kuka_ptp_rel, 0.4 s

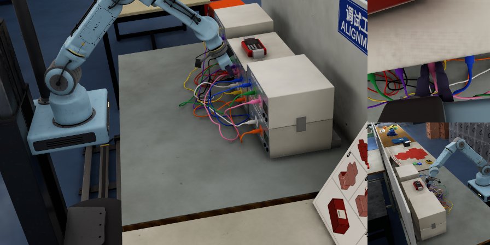R joints 10 38 9 96 -17 28 -2, 672 -33 124, 38 0 -92, 0 -100 0, 11. Torso joints 486. Base. Camera 380 -1637 889, 5 86 -51, 99 -13 -11

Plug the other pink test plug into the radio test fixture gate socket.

PTP_REL {A1 -0.19, A2 1.21, A3 -0.02, A4 -2.21, A5 -0.28, A6 1.24, A7 -0.45}
GRIP(0.0)
